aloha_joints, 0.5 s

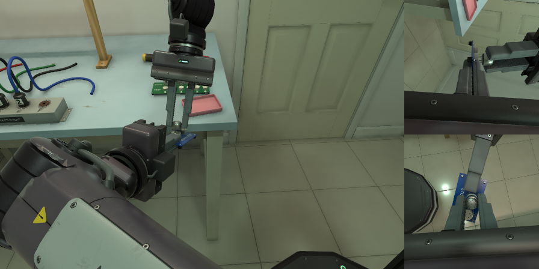R joints 49 58 -50 105 -70 4 -142, 485 -153 179, 13 58 -81, 99 -5 12, 17. L joints 61 12 -71 55 -65 37 -74, 491 -118 158, -34 -86 -38, -13 -36 93, 0. Torso joints 781. Camera 424 234 480, 3 -76 -65, -100 -3 -1
[1.072, 0.217, -1.246, 0.966, -1.142, 0.639, -1.283, 0.00, 0.847, 1.015, -0.870, 1.839, -1.225, 0.067, -2.485, 0.16, 0.781]

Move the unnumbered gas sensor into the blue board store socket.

[1.074, 0.217, -1.239, 0.974, -1.143, 0.641, -1.279, 0.00, 0.838, 1.006, -0.879, 1.830, -1.214, 0.055, -2.494, 0.00, 0.781]
